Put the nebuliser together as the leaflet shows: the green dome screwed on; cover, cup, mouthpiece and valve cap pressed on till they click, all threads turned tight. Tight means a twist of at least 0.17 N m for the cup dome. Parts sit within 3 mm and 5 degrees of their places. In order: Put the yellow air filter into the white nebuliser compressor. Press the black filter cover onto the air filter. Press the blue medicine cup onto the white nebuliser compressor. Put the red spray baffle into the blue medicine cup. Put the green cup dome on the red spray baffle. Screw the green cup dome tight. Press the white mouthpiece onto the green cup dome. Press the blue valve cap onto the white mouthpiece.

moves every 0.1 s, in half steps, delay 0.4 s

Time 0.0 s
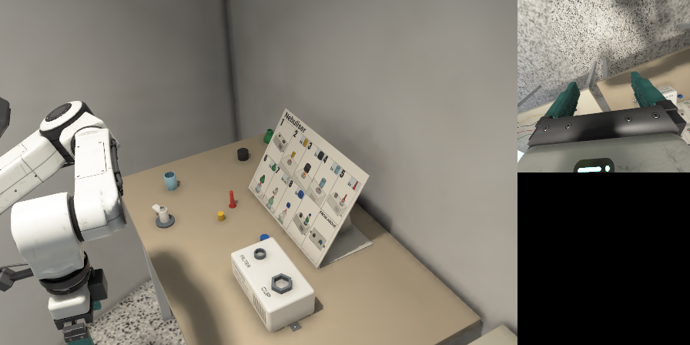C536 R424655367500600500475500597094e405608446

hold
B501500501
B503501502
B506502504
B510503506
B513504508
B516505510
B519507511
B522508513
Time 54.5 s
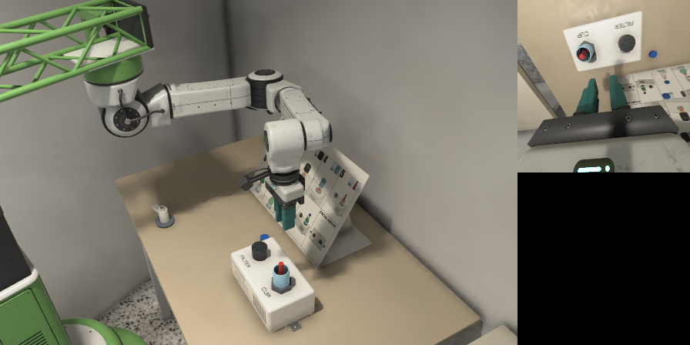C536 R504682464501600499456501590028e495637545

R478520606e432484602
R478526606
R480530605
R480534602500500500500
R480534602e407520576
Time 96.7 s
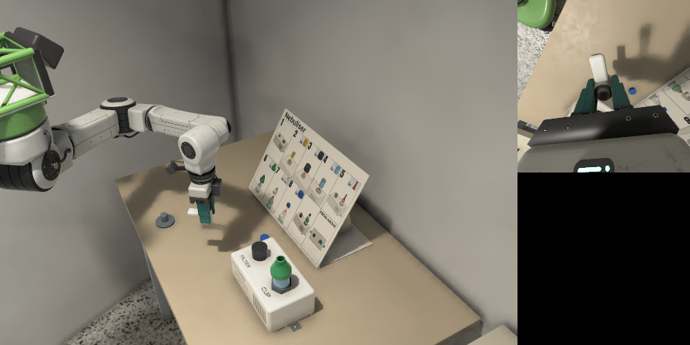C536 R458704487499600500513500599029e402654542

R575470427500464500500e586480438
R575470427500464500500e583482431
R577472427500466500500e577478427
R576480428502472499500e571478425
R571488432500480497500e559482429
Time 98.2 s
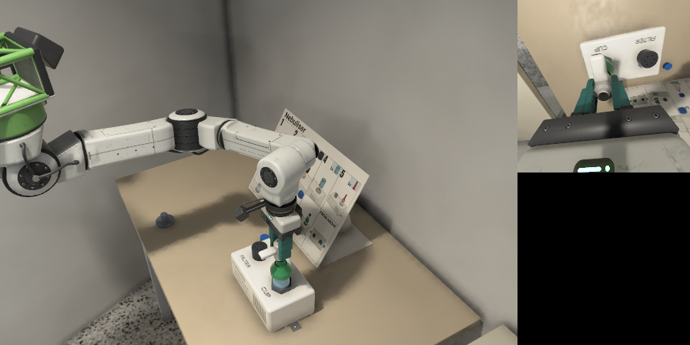C536 R501694445498600499454500589029e447646506

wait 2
R500502500
R500504500
R500508500
R500510500
R498510501
R498510501
R498512501
R498516501
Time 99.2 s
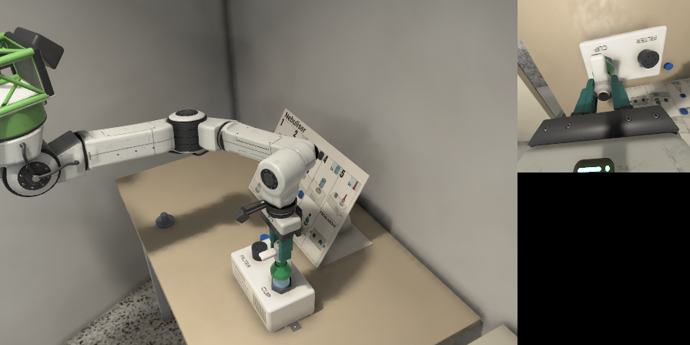C536 R502695445498600499454500589029e447647506

R498516501
R498514501
R498518501
R498518501
R498520501
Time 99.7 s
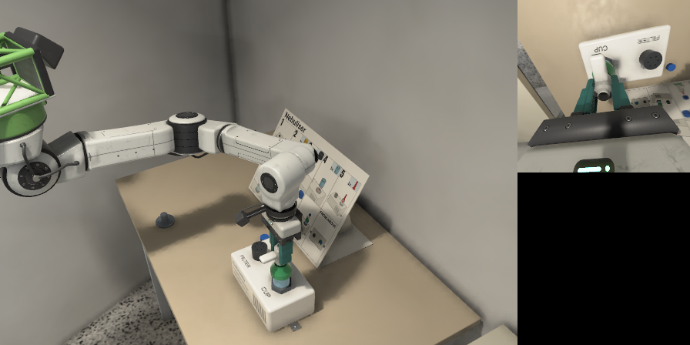C536 R502698445499600499454500589029e447649506

R498516501
R498518501
R498522501
R500500500500500500500
hold
hold
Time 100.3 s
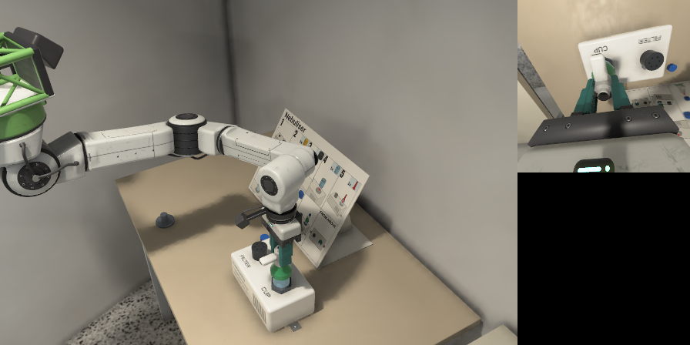C536 R502699445499600499454500589029e447649506

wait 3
R498498501
hold
hold
R498498501500500503500
hold
hold
R498498501500500500513
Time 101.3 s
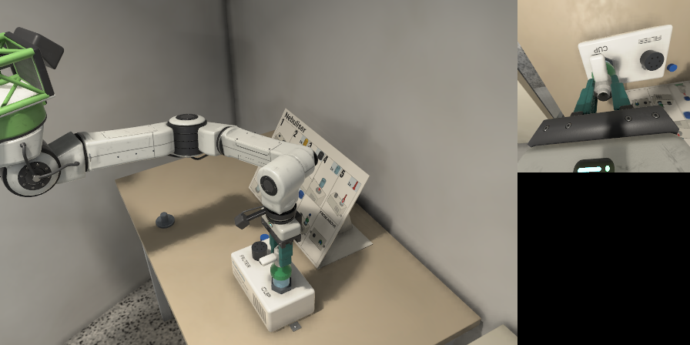C536 R502699445499600499454500589029e447650506

hold
hold
hold
hold
hold
hold
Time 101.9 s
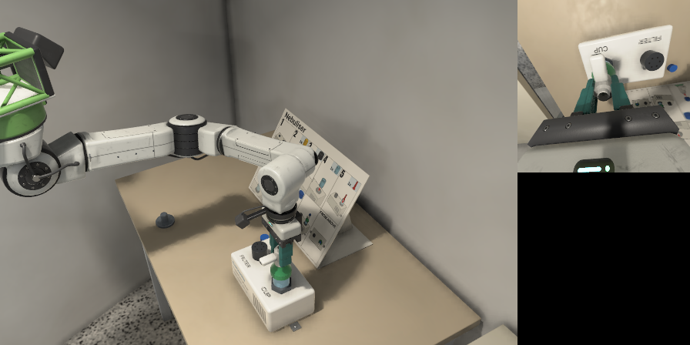C536 R502699445498600498454501589029e447650506

hold
R499468498500500500511
R500438500
R500424513
R498430530e495442519
R495456558e479446540
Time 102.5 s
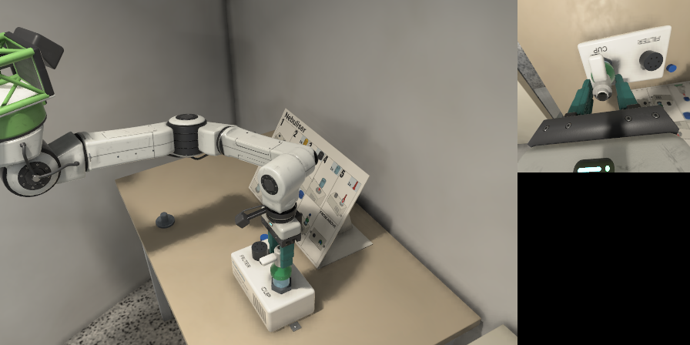C536 R501699446498600499454500589046e447649506

R491488582e463472556
R485522597500502500500
R481542598500504500500
R476552594500508500500
R475560593502514499500
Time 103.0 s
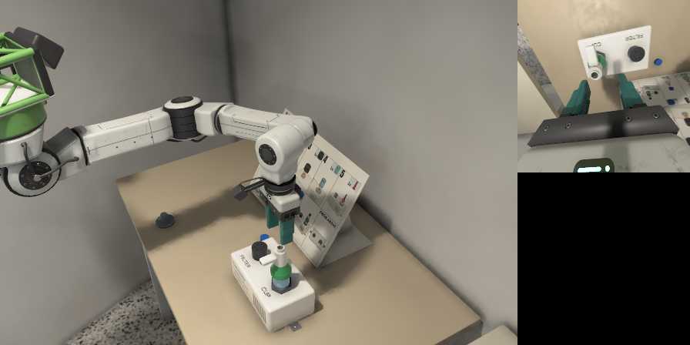C536 R501683454498600499454500589053e443638514

R475564590502516499500e444528545
R475566587502516499500
R475568584502516499500
R477574580502516499500
R482580573502516499500
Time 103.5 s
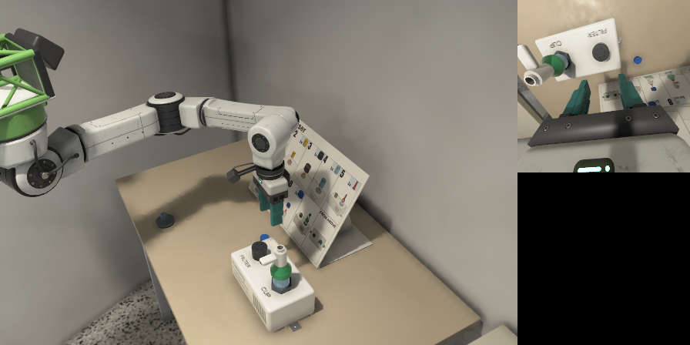C536 R496694477499600499460500592053e431645527

R486586565502514499500
R495592548502510499500
R501592530500508500500
R507578512
R510558500
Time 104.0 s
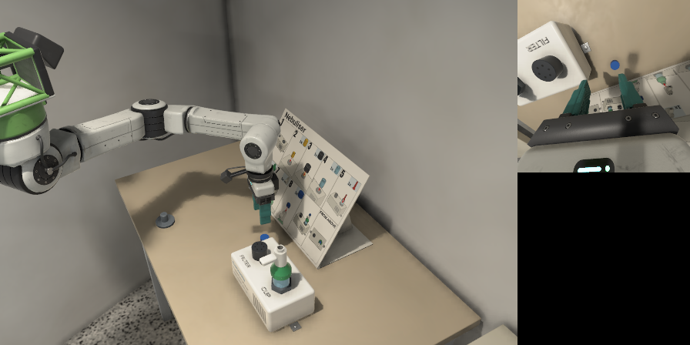C536 R490716501500600500476500597053e414657536

R506530495
R502510496
hold
hold
R500498500
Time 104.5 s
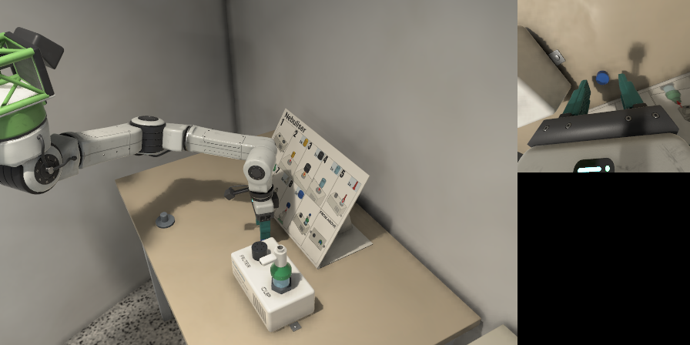C536 R491735507500600500480500598053e413666533

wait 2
R501510502502500499494
R503522500502500499489
R502528499
R500524497
R500514500
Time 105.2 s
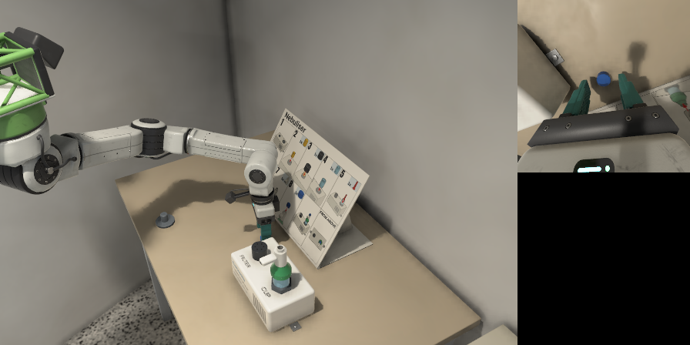C536 R491737506500600500480500598053e413667533

R500504500
hold
R500500500500500500460
hold
hold
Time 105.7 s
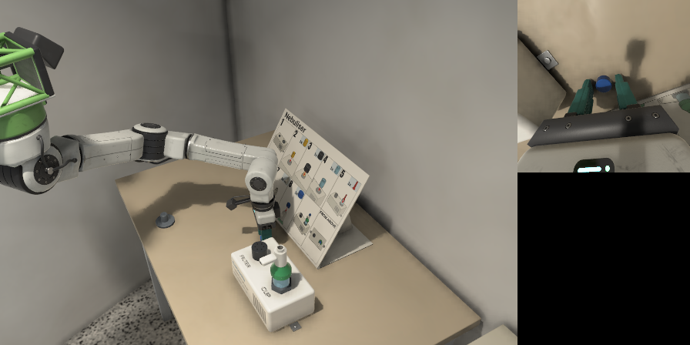C536 R491742506500600501480499598042e414669531

hold
hold
hold
R499470498
R499438498e501466514
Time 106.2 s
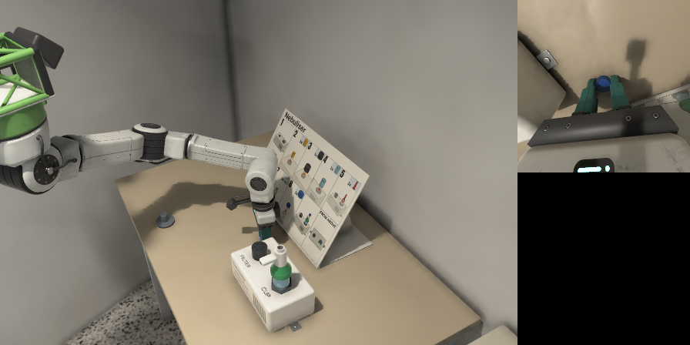C536 R491743506500600501480500598026e414669531

R502412496e505454516
R502400490e510446515
R503394482
R504396476
R507404464
R508414452
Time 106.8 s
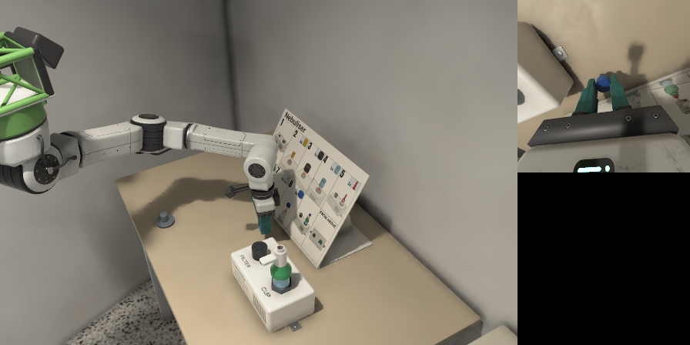C536 R491729505501600501480499598026e414663534

R509428438e540458483
R513442427
R515452413
R516456405
R516456402
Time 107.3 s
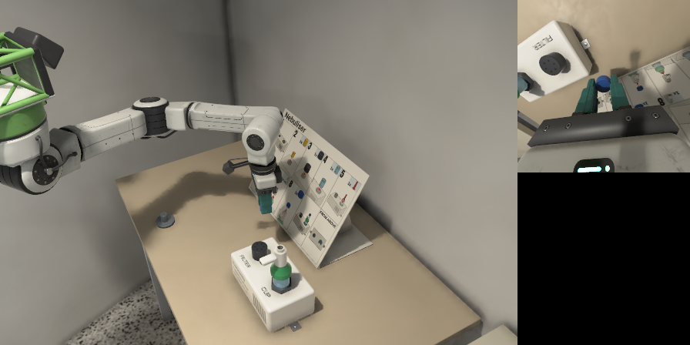C536 R493703496501600501480499598026e419651534

R517456404e558474448
R517456404e557472443
R516458402e555472440
R514470406e551480439
R513486415e543486442
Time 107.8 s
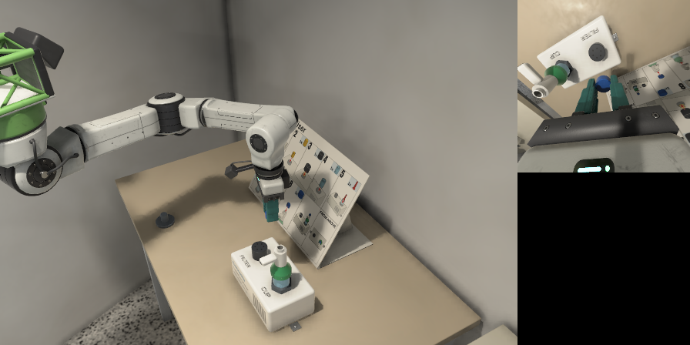C536 R498689470500600501480499598026e435642522

R511510440e527500460
R505528465e515516475
R501524486
hold
hold
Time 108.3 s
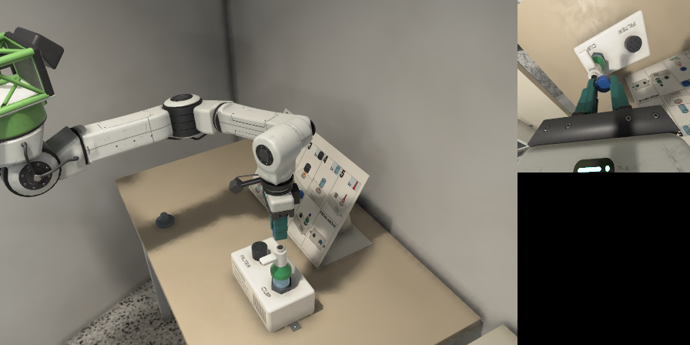C536 R501683448500600501480499598026e446638510

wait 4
R500502500
R500504500
R500506500
R500506500
R500508500
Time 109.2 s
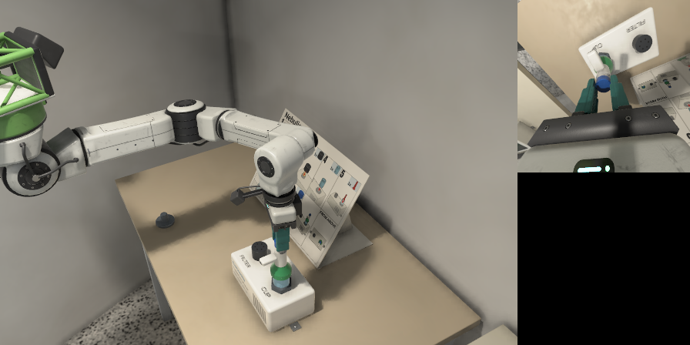C536 R502687445500600501480499598026e448640507

R500508500
R500506500
R498504501
R498504501
hold
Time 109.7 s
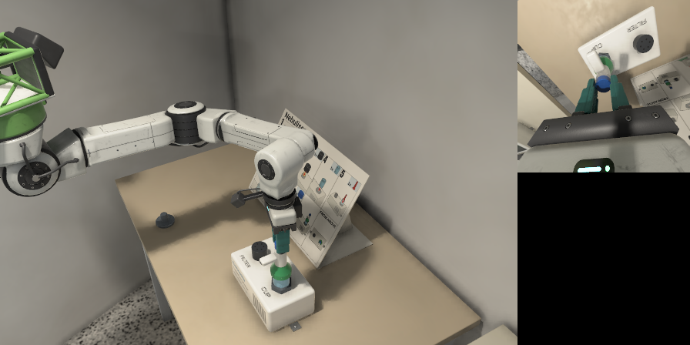C536 R502689445500600501480499598026e448641507

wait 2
R500502500
R500506500
R500508500
R500510500
R500512500
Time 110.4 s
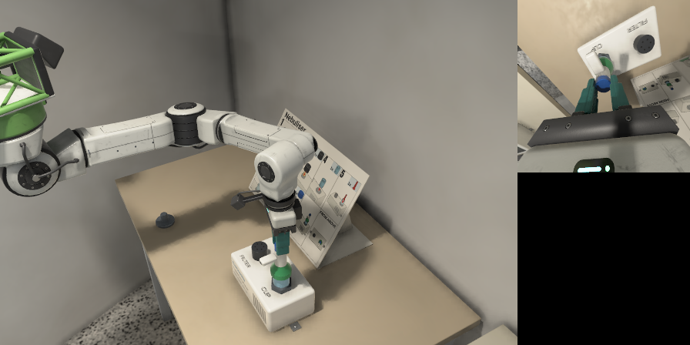C536 R502690445500600501480500598026e447642507

R500514500
R500516500
R500520500
R498522501
R500498500
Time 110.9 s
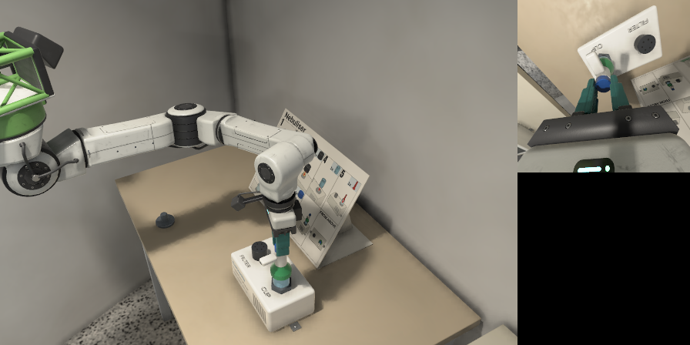C536 R502691445500600500480500598026e447643507

hold
R500496500
hold
hold
hold
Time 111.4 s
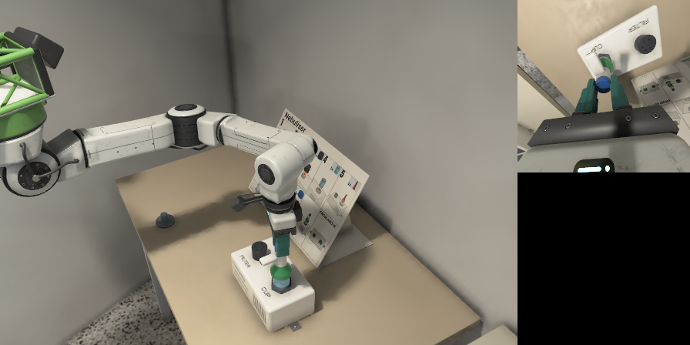C536 R502691445500600501480499598026e448643506

R500500500
hold
hold
hold
R500500500500500500513
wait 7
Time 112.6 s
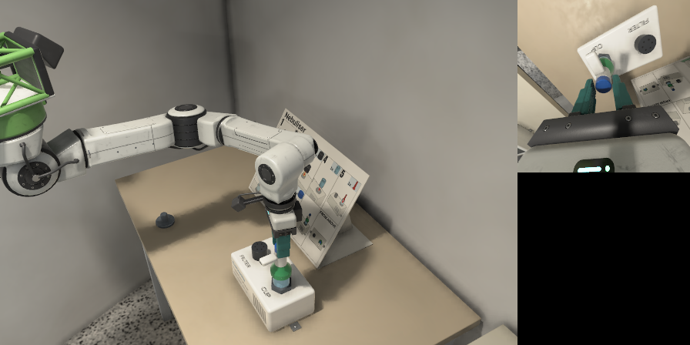C536 R502691445500600501480500598037e448643506

R497474500500500500531
R494450499
R480440498e498458510
R465444495e493448516
R455446492
R453454489e490452513
R462478492e490464513
